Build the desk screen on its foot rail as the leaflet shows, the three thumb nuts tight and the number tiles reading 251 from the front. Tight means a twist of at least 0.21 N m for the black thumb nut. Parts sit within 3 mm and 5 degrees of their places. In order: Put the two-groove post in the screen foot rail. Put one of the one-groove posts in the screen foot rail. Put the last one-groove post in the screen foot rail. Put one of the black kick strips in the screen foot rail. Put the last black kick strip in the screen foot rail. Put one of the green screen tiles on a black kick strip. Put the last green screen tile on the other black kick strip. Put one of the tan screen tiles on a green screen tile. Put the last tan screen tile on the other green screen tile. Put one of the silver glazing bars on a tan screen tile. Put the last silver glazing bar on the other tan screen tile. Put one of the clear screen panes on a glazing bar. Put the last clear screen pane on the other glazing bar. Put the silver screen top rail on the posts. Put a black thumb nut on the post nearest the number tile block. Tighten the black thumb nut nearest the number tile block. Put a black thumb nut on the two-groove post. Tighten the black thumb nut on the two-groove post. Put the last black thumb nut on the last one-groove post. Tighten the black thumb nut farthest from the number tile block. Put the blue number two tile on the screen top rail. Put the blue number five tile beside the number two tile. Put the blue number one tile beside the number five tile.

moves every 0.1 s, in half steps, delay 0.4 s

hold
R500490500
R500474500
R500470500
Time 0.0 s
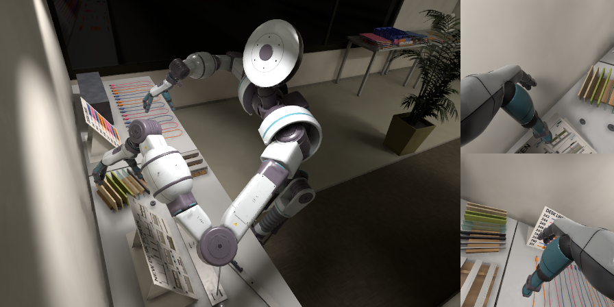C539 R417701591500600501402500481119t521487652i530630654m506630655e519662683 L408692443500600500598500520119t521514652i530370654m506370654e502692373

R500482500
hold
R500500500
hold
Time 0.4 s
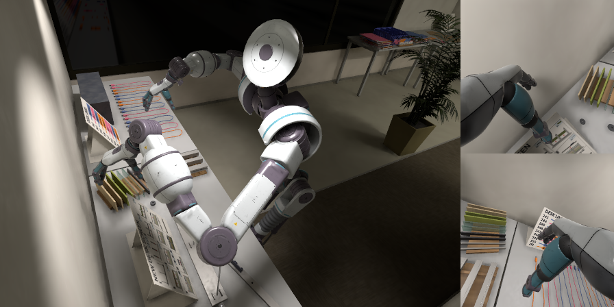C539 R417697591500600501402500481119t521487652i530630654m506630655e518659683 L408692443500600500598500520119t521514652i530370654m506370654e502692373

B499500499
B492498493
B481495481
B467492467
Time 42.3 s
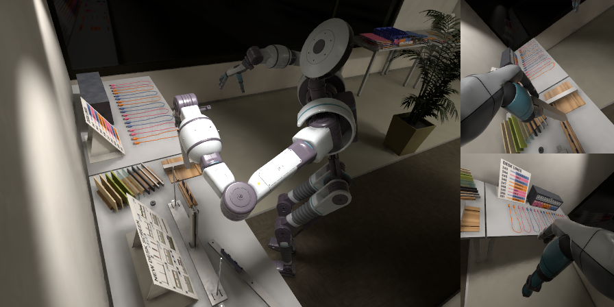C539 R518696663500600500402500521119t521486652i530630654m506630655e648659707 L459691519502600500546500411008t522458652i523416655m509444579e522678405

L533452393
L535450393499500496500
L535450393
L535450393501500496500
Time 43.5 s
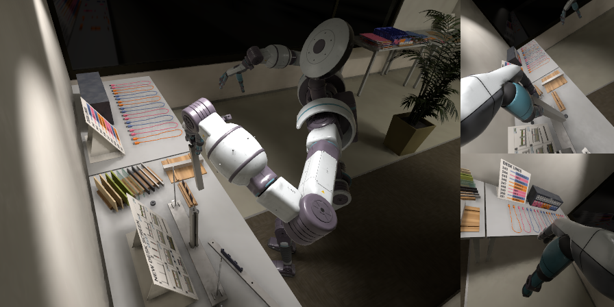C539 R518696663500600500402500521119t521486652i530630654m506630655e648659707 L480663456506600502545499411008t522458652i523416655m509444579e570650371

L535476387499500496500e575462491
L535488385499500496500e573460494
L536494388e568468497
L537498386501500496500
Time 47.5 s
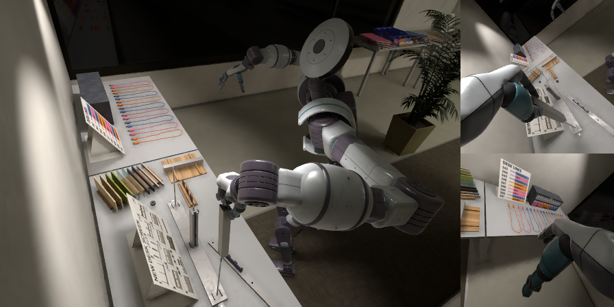C539 R518696663500600501402500521119t521486652i530630654m506630655e648658707 L509654377495600499545501411008t522458652i523416655m509444579e625628369

hold
hold
hold
hold
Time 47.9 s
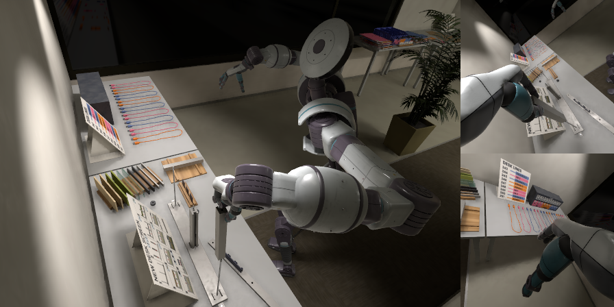C539 R518696663500600501402500521119t521486652i530630654m506630655e648658707 L507656376495600499545501411008t522458652i523416655m509444579e623629368

hold
L498502499
L498506499
L498512499t502485496i502517495
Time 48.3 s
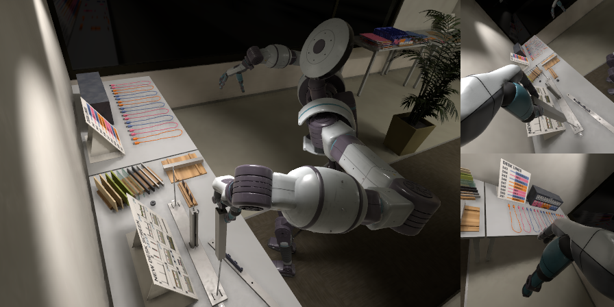C539 R518696663500600501402500521119t521486652i530630654m506630655e648658707 L507656376495600499545501411008t522458652i523416655m509444579e623629368

L500514500
L500512500
hold
hold
hold
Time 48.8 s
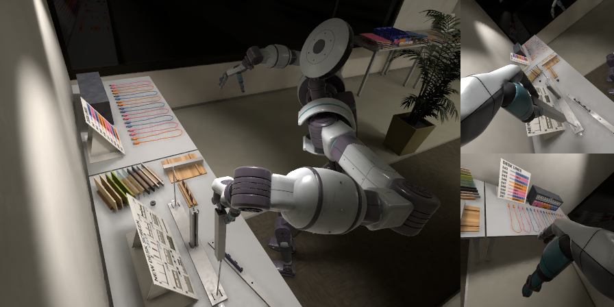C539 R518696663500600501402500521119t521486652i530630654m506630655e648658707 L507657376495600499545501411008t522458653i523416654m509444579e623629368

L499506496
L499500496
hold
hold
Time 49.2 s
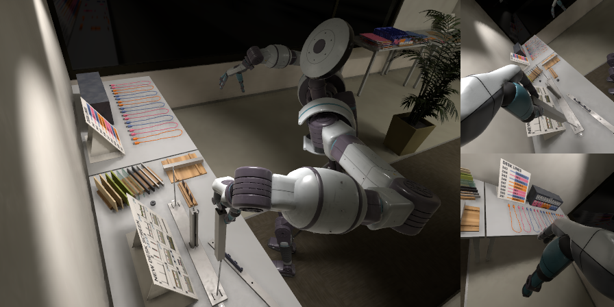C539 R519696663500600500402500521119t521486652i530630654m506630655e648658707 L507657376495600499545501411008t522459653i523416654m509444579e623629368

hold
hold
hold
L501500498
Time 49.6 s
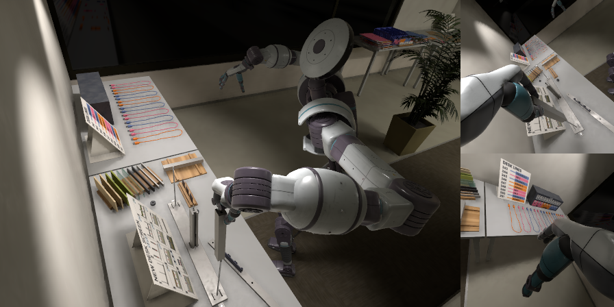C539 R518696663500600501402500521119t521486652i530630654m506630655e648658707 L507657376495600499545501411009t522459653i523416654m509444579e623629368

L503500499
L502506501
L502514501
L500514500
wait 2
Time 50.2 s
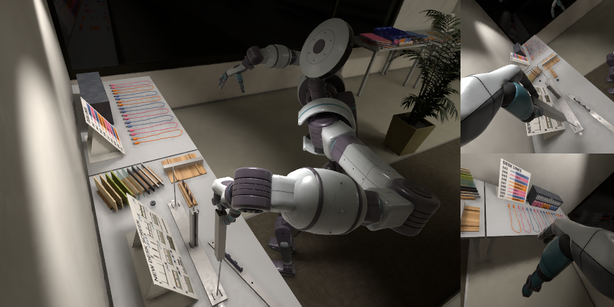C539 R518696663500600501402500521119t521486652i530630654m506630655e648658707 L507657376495600499545501411009t522459653i523416654m509444579e623629368

hold
L497508495
L497502495
hold
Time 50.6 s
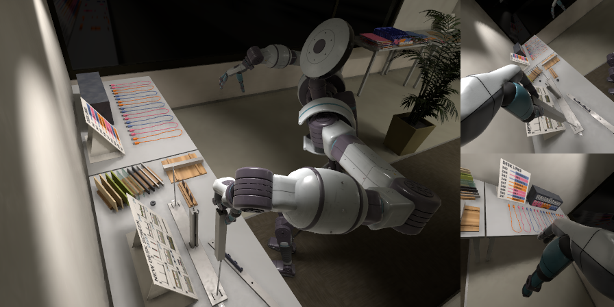C539 R519696663500600500402500521119t521486652i530630654m506630655e648658707 L507658376495600499545501411009t522459653i523417654m509444579e623629368

hold
hold
hold
hold
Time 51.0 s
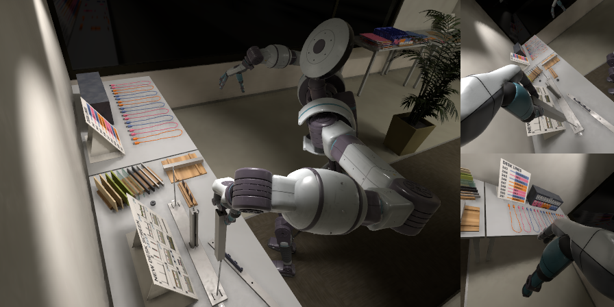C539 R518696663500600500402500521119t521486652i530630654m506630655e648659707 L507657376495600499545501411009t522459653i523417654m509444579e623629368

L501502498
L503500499
L502508501
L500514500
L500514500
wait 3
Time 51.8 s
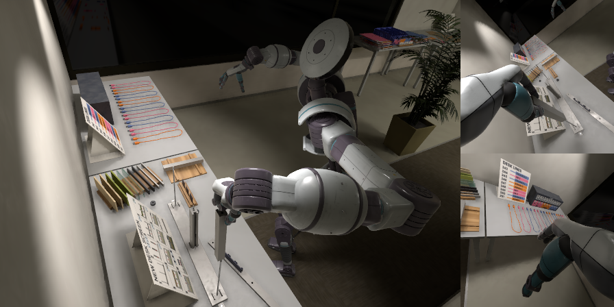C539 R518696663500600500402500521119t521486652i530630654m506630655e648658707 L507658376495600499545501411009t522459653i523417654m509444579e624629368

L497508495
L497504495
L497504495
hold
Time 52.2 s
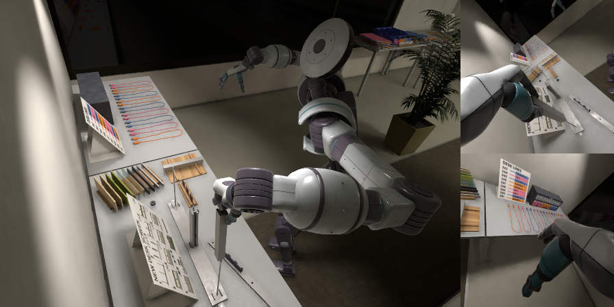C539 R519696663500600500402500521119t521486652i530630654m506630655e648658707 L507658376495600499545501411009t522459653i523417654m509444579e624629368

hold
hold
hold
L500502500
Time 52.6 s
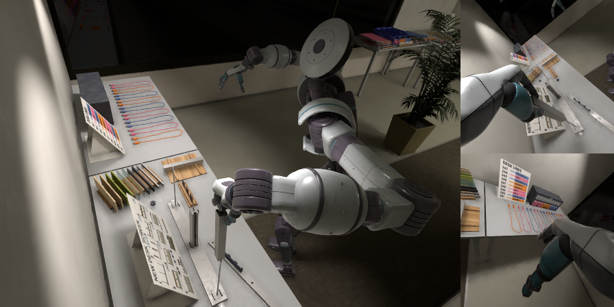C539 R518696663500600500402500521119t521486652i530630654m506630655e648658707 L507657375495600499545501411009t522459653i523417654m509444579e623629368

hold
L500508500
L500516500
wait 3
L497514495
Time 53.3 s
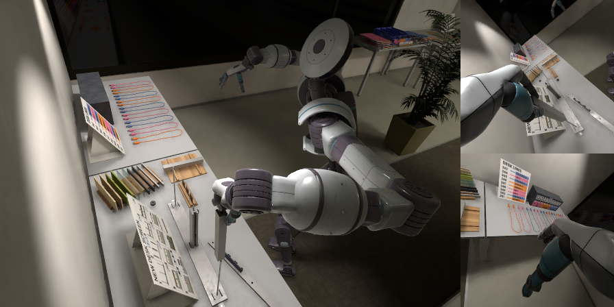C539 R519696663500600500402500521119t521486652i530630654m506630655e648658707 L507658376495600499545502411009t522459653i523417654m509444579e623629368

hold
L499512496
L499506496
L499504496
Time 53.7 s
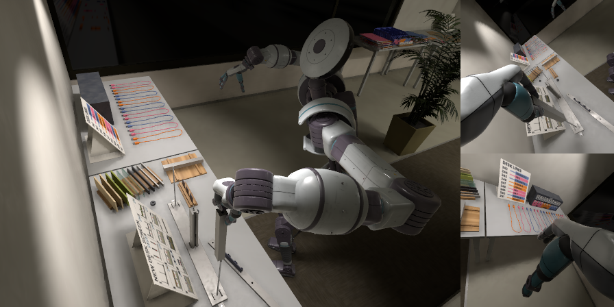C539 R519696663500600500402500521119t521486652i530630654m506630655e648658707 L507658376495600499545502411009t522459653i523417654m509444579e624629368

Lt502483494
hold
hold
hold
hold
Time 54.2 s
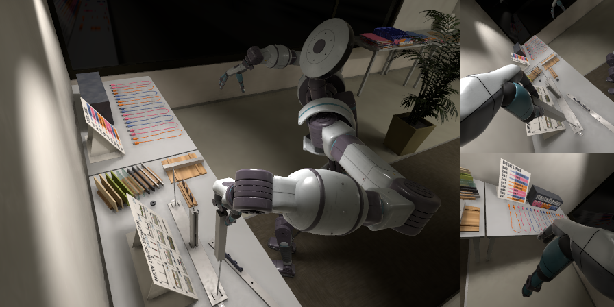C539 R519696663500600500402500521119t521486652i530630654m506630655e648659707 L507658375495600499545501411009t522460653i523417654m509444579e623629368

L499502497
L501502498
L501508498
L500514500
L500516500
hold
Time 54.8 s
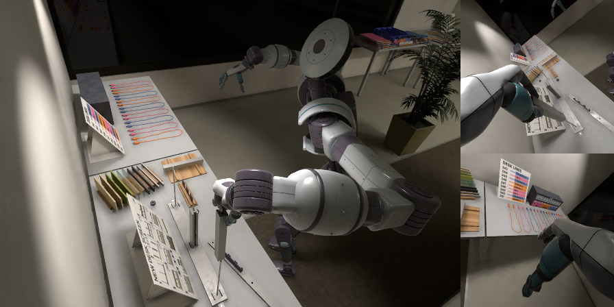C539 R518696663500600500402500521119t521486652i530630654m506630655e648658707 L507658375495600499545502411009t522460653i523417654m509444579e623629368

Lt502485496
hold
hold
L499508497
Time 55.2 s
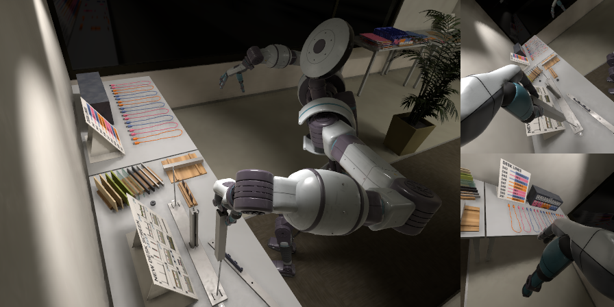C539 R519696663500600500402500521119t521486652i530630654m506630655e648658707 L508658376494600499545502411008t522459652i523416654m509444579e624629368

L499504497
Lt502483495
L499504497
hold
hold
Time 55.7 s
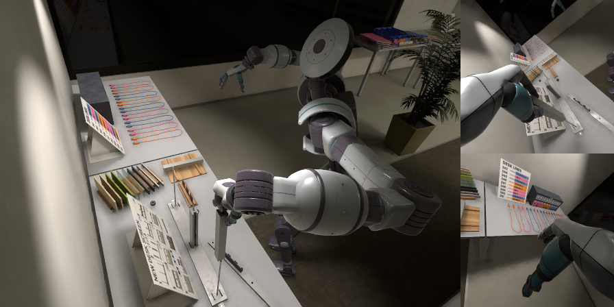C539 R519696663500600500402500521119t521486652i530630654m506630655e648658707 L508658375495600499545501411009t522459653i523417654m509444579e624629368

hold
L500502500
hold
L500508500
L500516500
L500516500
L499516497
hold
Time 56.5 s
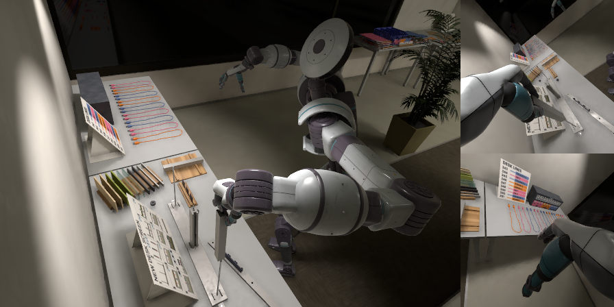C539 R518696663500600501402500521119t521486652i530630654m506630655e648658707 L508658375495600499545501411009t522459653i523417654m509444579e624629368

hold
L497508495
L497504495
L497504495
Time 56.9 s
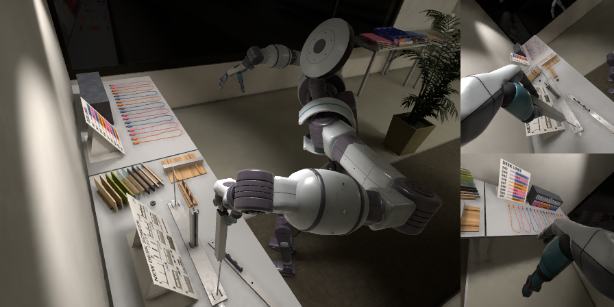C539 R519696663500600500402500521119t521486652i530630654m506630655e648658707 L508658376494600499545502411008t522459653i523417654m509444579e624629368

hold
hold
hold
hold
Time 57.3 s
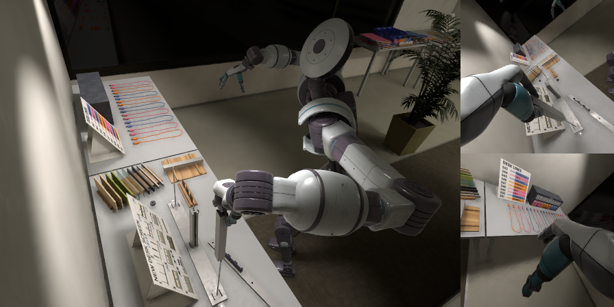C539 R519696663500600500402500521119t521486652i530630654m506630655e648659707 L508658375495600499545501411009t522459653i523417654m509444579e624629368

L500502500
hold
L500508500
L501514498
L501516498
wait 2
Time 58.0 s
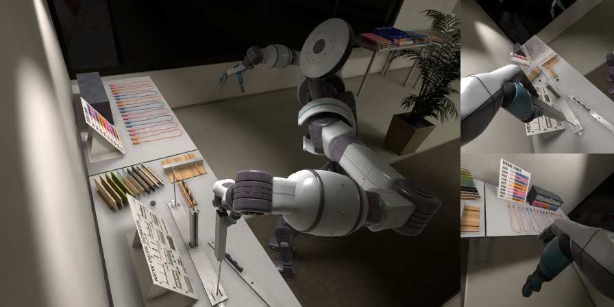C539 R518696663500600500402500521119t521486652i530630654m506630655e648658707 L508658375495600499545501411009t522459653i523417654m509444579e624629368

hold
L497510497
L497504497
hold
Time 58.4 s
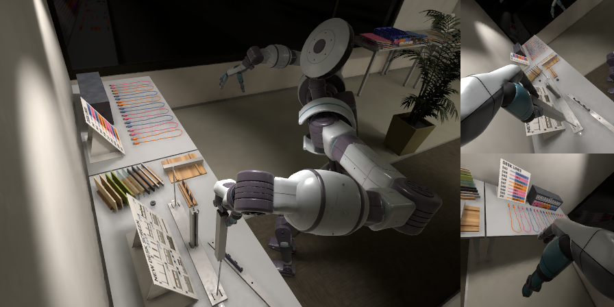C539 R519696663500600500402500521119t521486652i530630654m506630655e648658707 L508659375494600499545502411008t522459653i523417654m509444579e624629368

L499504497
hold
hold
hold
